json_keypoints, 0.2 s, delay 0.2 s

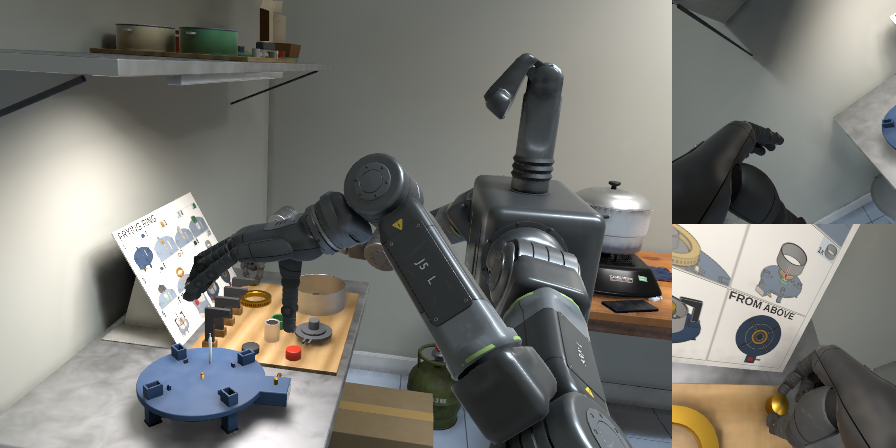R 627 -513 889, 0 0 -100, 86 -50 0, 12, tips 15 28 125, 15 66 126, 6 43 74, -10 41 66, -22 39 60. L 372 362 1223, 30 0 -95, -95 0 -30, 96, tips 15 12 123, 21 -106 124, 4 -106 125, -13 -107 122, -28 -104 102. Base. Camera 182 963 1510, 13 -95 -28, -99 -16 5
{"right": {"points": [626.9, -512.9, 1008.9, 613.0, -504.7, 888.9, 640.5, -520.7, 888.8], "thumb": [15.4, 27.7, 124.8], "index": [15.4, 65.5, 125.7], "middle": [6.1, 43.4, 74.4], "ring": [-10.0, 40.5, 66.1], "little": [-21.5, 38.8, 60.0]}, "left": {"points": [336.0, 362.5, 1337.3, 316.5, 362.6, 1205.5, 427.2, 362.3, 1240.1], "thumb": [15.0, 12.0, 123.1], "index": [21.1, -105.7, 124.2], "middle": [4.0, -106.2, 125.3], "ring": [-12.6, -106.9, 121.5], "little": [-28.1, -104.4, 102.2]}, "base": [0.0, 0.0, 0.000]}

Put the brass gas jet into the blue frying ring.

{"right": {"points": [627.2, -513.2, 1008.6, 618.4, -507.9, 888.6, 635.7, -517.9, 888.6], "thumb": [16.2, 41.9, 120.8], "index": [17.3, 52.9, 122.1], "middle": [6.1, 43.4, 71.4], "ring": [-9.9, 40.5, 63.1], "little": [-20.5, 38.8, 57.1]}, "left": {"points": [336.1, 362.5, 1337.3, 316.6, 362.6, 1205.4, 427.3, 362.3, 1240.1]}}
